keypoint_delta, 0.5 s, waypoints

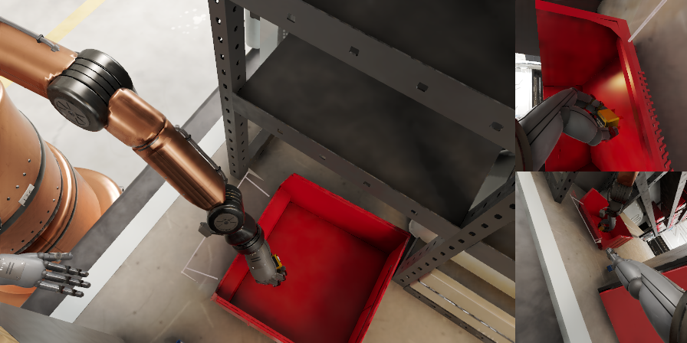R -397 863 178, 6 100 0, 99 -6 -15, 22, tips 46 87 63, 22 118 84, 4 126 89, -15 122 82. L 32 950 216, 40 89 23, -24 -14 96, 25, tips 13 -17 104, 17 -57 106, 3 -54 105, -10 -51 102. Camera 1554, 0 91 42, 100 0 0

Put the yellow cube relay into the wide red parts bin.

R500500500495500501504500499t500499500i500502497m500503496r500500500 L501524500504502485497498513t499482496i500509497m500505498r500503499
